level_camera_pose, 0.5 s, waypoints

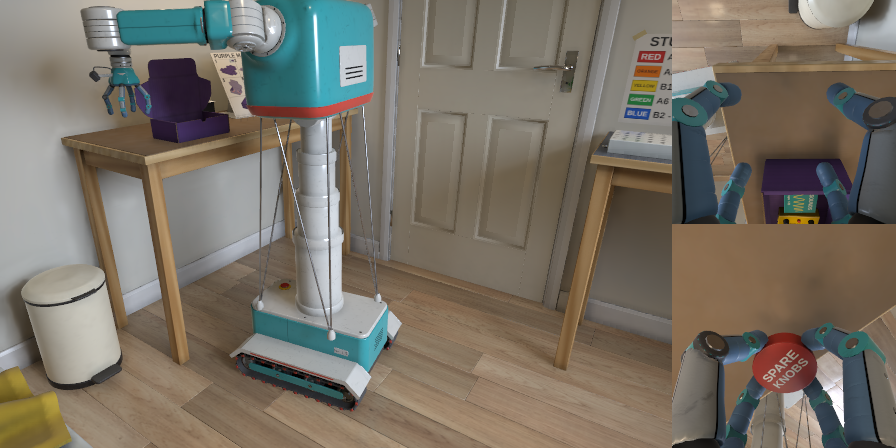R -141 256 2087, 1 100 1, 85 0 -53, 42, tips 0 -26 123, 28 0 122, 0 29 123, -28 0 123. L -635 210 1425, -1 100 0, -99 -1 -16, 90, tips 0 51 123, 51 0 123, 0 -52 123, -52 0 123. Base. Camera 1133, 0 38 92, 100 0 0
R465564772501600501585500447042t500500500i500500500m500500500r500500500 L341552606499600500401499484090t500500500i500500500m500500500r500500500 B500500500

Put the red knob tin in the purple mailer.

R448555752501600501599499483027t500518492i476500489m500475489r525500489 Lm500501501
